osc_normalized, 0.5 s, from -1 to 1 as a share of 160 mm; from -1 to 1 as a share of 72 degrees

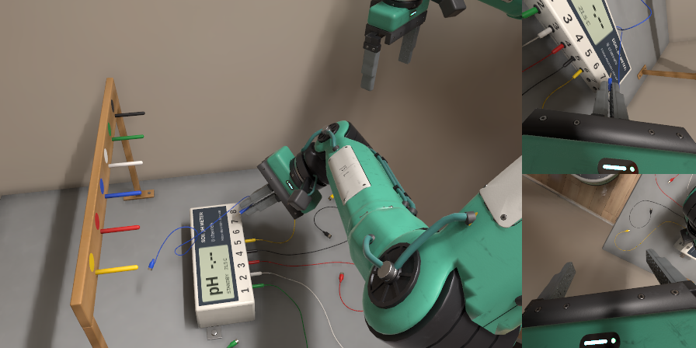R 500 27 1096, 0 0 -100, 0 100 0, 110. L 578 294 900, 58 43 -69, 75 4 66, 4. Camera 168 702 1519, 50 -53 -68, -73 -68 0

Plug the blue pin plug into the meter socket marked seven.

[0.000, 0.000, 0.000, 0.000, 0.000, 0.000, -1.00, -0.091, -0.204, -0.186, 0.294, 0.214, -0.342, 1.00]
